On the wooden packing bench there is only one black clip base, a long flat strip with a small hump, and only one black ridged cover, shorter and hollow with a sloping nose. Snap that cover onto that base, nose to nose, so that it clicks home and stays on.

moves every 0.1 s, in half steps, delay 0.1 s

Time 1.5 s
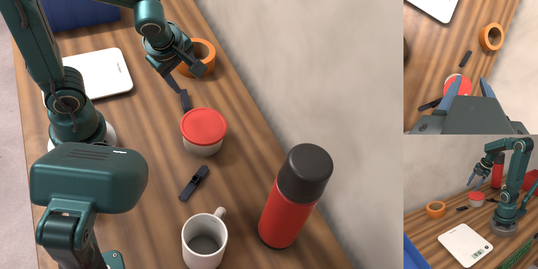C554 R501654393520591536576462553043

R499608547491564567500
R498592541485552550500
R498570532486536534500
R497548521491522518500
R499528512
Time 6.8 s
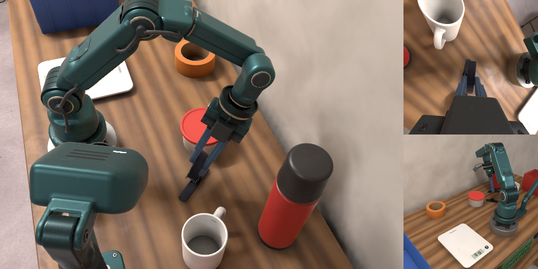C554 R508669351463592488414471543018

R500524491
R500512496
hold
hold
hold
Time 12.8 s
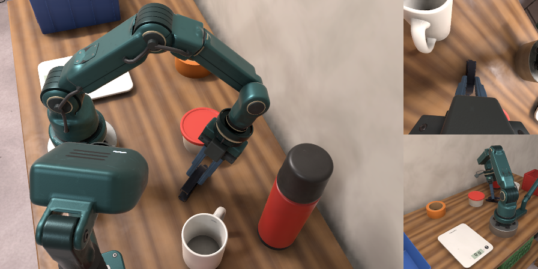C554 R507680350462592490419472552018

R500512500475500463500
R500512500479500468500
R500514500486500476500
R500514500493500486500
R500514500496500493500
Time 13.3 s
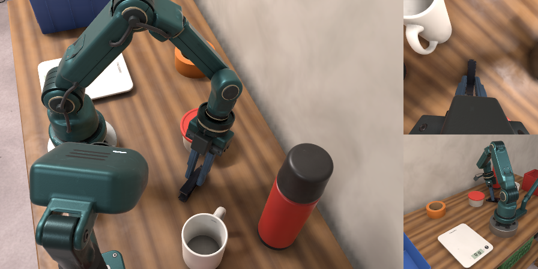C554 R506682350481596478416496554018

R500516500
R500518500
hold
R500516500
R500508500
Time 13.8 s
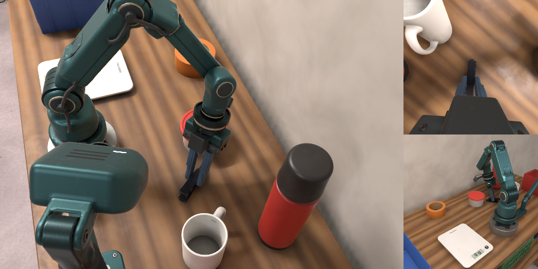C554 R506683350484596476416500554018

R501498502
R501488502
R501480502
R498480501
hold
hold
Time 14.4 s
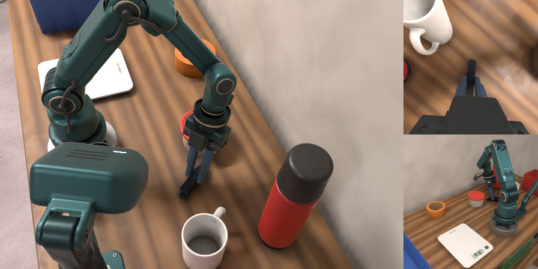C554 R506680350485596476416500554018

hold
hold
R500508500
R500516500
R500518500
R500516500
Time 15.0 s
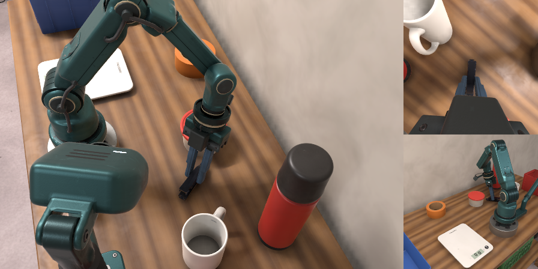C554 R506681350484596476416500554018

hold
R500506500500500500526
hold
hold
hold
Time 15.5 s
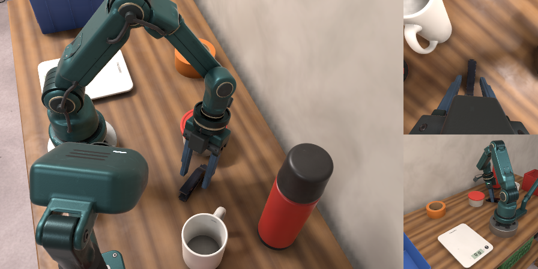C554 R507683350484596476416500554044

R500498500
R501488502
R499474503
R498448505501500497500
R496424509503500492500
R495408512506498481500
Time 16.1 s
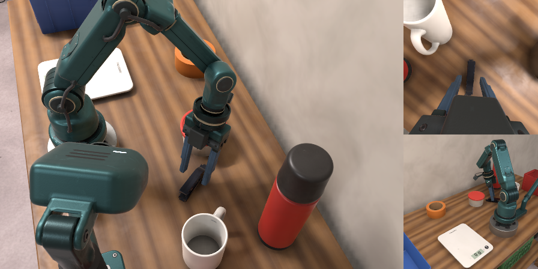C554 R506678351485596476416500554044

R489404514510498470500
R488414513511496468500
R489430510511496468500
R492448506508498476500
R495462503504498482500
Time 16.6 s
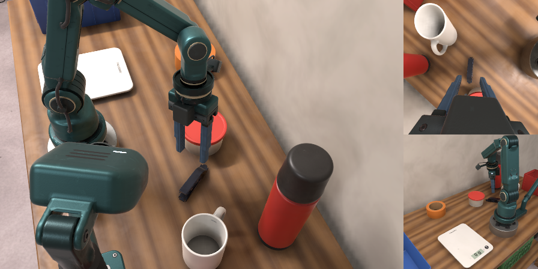C554 R505663353501598481416511553044

R496476502
hold
hold
hold
hold
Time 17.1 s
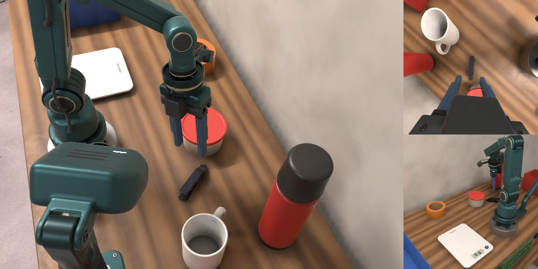C554 R504658353509598483416517552044

hold
hold
hold
hold
hold
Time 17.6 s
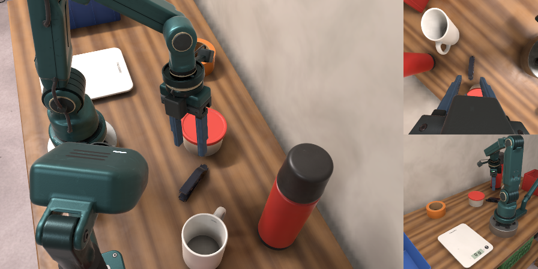C554 R504658353509598483416517552044

hold
hold
hold
hold
hold
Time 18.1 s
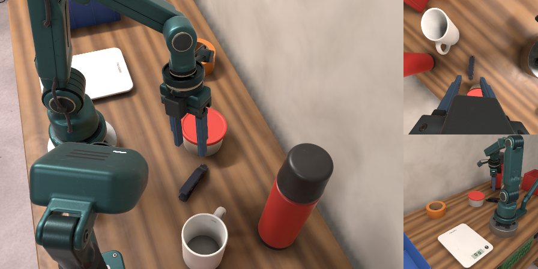C554 R504658353509598483416517552044

done
